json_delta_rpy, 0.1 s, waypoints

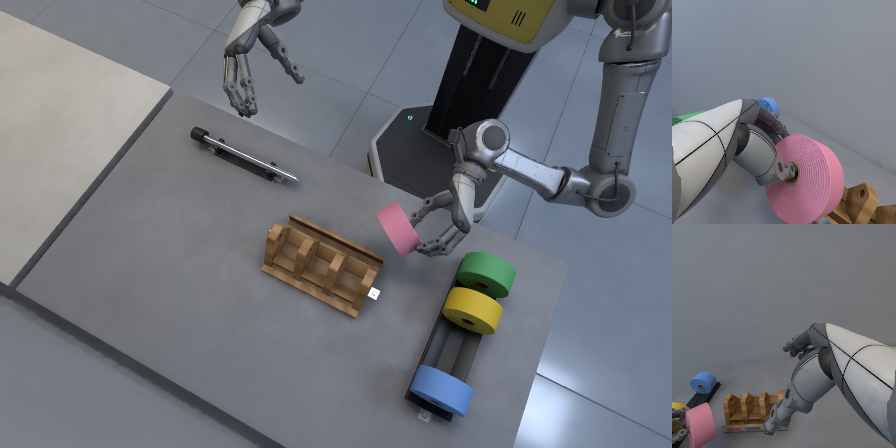R 639 -191 1124, 22 71 -67, 98 -12 19, 104, tips 9 -10 133, 25 112 135, 7 113 135, -11 113 131. L 635 141 929, 74 -44 -52, -57 -81 -12, 35, tips 15 -28 134, 25 -79 135, 7 -80 135, -11 -74 131. Base. Camera 985 186 1734, -31 -22 -92, -59 81 1

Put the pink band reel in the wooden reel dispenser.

{"right": {"position": {"x": -0.1, "y": 0.3, "z": -0.2}, "rotation": {"roll": 0.0, "pitch": -0.1, "yaw": 0.0}}, "left": {"position": {"x": -12.7, "y": -5.4, "z": -3.8}, "rotation": {"roll": -3.8, "pitch": -2.8, "yaw": 1.9}, "grip": 0.20, "thumb": {"thumb_x": 2.9, "thumb_y": -28.0, "thumb_z": -9.8}, "index": {"index_x": -1.9, "index_y": 16.4, "index_z": -4.0}, "middle": {"middle_x": -0.6, "middle_y": 9.1, "middle_z": -3.0}, "ring": {"ring_x": 0.7, "ring_y": 3.2, "ring_z": -0.2}}, "base": {"forward": -0.8, "left": -0.3, "turn_left": 0.0}}
